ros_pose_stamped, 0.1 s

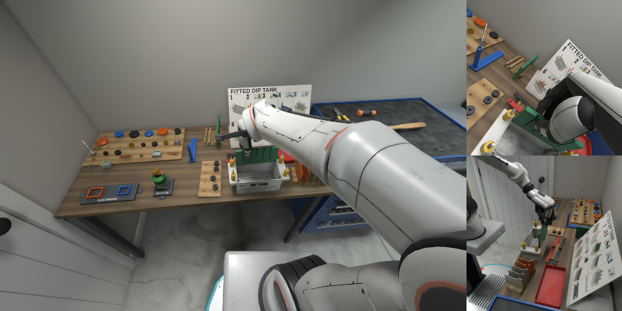R 524 104 174, 3 -7 -100, 99 11 3, 5, tips 22 54 176, 34 79 178, 10 79 178, -15 61 80, -31 59 72. Base. Camera 19 157 710, 66 0 -75, 1 -100 0
pose: {position: {x: 0.5242, y: 0.1044, z: 0.1739}, orientation: {x: 0.667, y: 0.744, z: -0.016, w: 0.038}}
gripper: {position: 0.0046}
thumb: {thumb_x: 0.0221, thumb_y: 0.0535, thumb_z: 0.1765}
index: {index_x: 0.0343, index_y: 0.0793, index_z: 0.1779}
middle: {middle_x: 0.0096, middle_y: 0.0795, middle_z: 0.1778}
ring: {ring_x: -0.0147, ring_y: 0.0614, ring_z: 0.0796}
little: {little_x: -0.0311, little_y: 0.0593, little_z: 0.0723}
base: {forward: 0.0000, left: 0.0000, turn_left: 0.000}

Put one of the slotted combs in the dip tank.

pose: {position: {x: 0.5247, y: 0.1051, z: 0.1703}, orientation: {x: 0.667, y: 0.744, z: -0.017, w: 0.038}}
gripper: {position: 0.0000}
thumb: {thumb_x: 0.0253, thumb_y: 0.0847, thumb_z: 0.1636}
index: {index_x: 0.0301, index_y: 0.0638, index_z: 0.1719}
middle: {middle_x: 0.0078, middle_y: 0.0636, middle_z: 0.1691}
ring: {ring_x: -0.0150, ring_y: 0.0619, ring_z: 0.0792}
little: {little_x: -0.0305, little_y: 0.0593, little_z: 0.0723}
base: {forward: 0.0000, left: -0.0001, turn_left: 0.000}
